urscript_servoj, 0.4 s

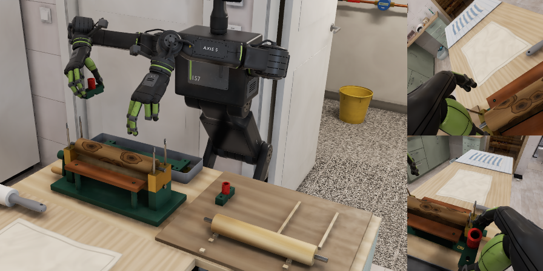R joints 102 71 -80 114 92 -63 58, 478 -224 1120, 2 50 -87, 100 -3 0, 74, tips 15 3 125, 23 92 126, 6 92 125, -10 43 56, -22 42 51. L joints 109 19 -91 75 75 -78 56, 612 57 1115, 1 0 -100, -100 3 -1, 92, tips 15 7 124, 24 -100 125, 7 -100 125, -10 -40 66, -21 -39 60. Torso joints 400. Base. Camera 1625 722 1648, -82 -39 -42, -45 90 3
servoj([1.7884, 1.2419, -1.3991, 1.9913, 1.6034, -1.0936, 1.0130]) # right
rq_move(58) # right
set_thumb([0.015, 0.003, 0.125]) # right
set_index([0.023, 0.092, 0.126]) # right
set_middle([0.006, 0.092, 0.125]) # right
set_ring([-0.010, 0.043, 0.056]) # right
set_little([-0.022, 0.042, 0.051]) # right
servoj([1.8966, 0.3384, -1.5829, 1.3061, 1.3088, -1.3638, 0.9727]) # left
rq_move(10) # left
set_thumb([0.015, 0.007, 0.124]) # left
set_index([0.024, -0.100, 0.125]) # left
set_middle([0.007, -0.100, 0.125]) # left
set_ring([-0.010, -0.040, 0.066]) # left
set_little([-0.021, -0.039, 0.060]) # left
set_torso([0.400])
set_base([0.000, 0.000, 0.0000])

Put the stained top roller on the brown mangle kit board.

servoj([1.7893, 1.2395, -1.3990, 1.9926, 1.6013, -1.0942, 1.0169]) # right
rq_move(97) # right
set_thumb([0.017, 0.036, 0.121]) # right
set_index([0.022, 0.075, 0.126]) # right
set_middle([0.005, 0.076, 0.123]) # right
set_little([-0.021, 0.042, 0.051]) # right
servoj([1.8645, 0.1056, -1.6187, 1.1337, 1.2826, -1.3297, 1.0490]) # left
set_thumb([0.015, 0.008, 0.124]) # left
set_base([0.000, 0.000, -0.0001])
